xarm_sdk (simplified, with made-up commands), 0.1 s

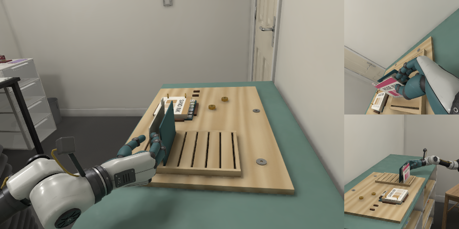R 574 -242 114, 51 86 0, 86 -51 -7, 12, tips 15 33 124, 24 60 125, 7 61 126, -10 40 66, -21 39 60. Base. Camera 478 -727 404, 29 86 -43, 93 -35 -9
arm.set_servo_cartesian([573.7, -242.3, 114.5, -90.3, -86.3, -30.5])
arm.set_gripper_position(107)
arm.move_thumb(15.0, 33.4, 123.9)
arm.move_index(23.9, 60.2, 125.0)
arm.move_middle(6.5, 60.6, 125.6)
arm.move_ring(-9.7, 40.1, 65.5)
arm.move_little(-21.0, 39.4, 59.5)
base.move(0.0, 0.0, 0.0)

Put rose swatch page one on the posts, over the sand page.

arm.set_servo_cartesian([581.0, -232.1, 114.3, -89.7, -85.7, -31.1])
arm.set_gripper_position(104)
arm.move_thumb(14.5, 33.5, 124.1)
arm.move_index(23.9, 59.6, 125.0)
arm.move_middle(6.5, 60.6, 125.1)
arm.move_ring(-9.8, 40.1, 65.7)
arm.move_little(-21.5, 39.5, 59.9)
base.move(0.0, -0.1, 0.0)
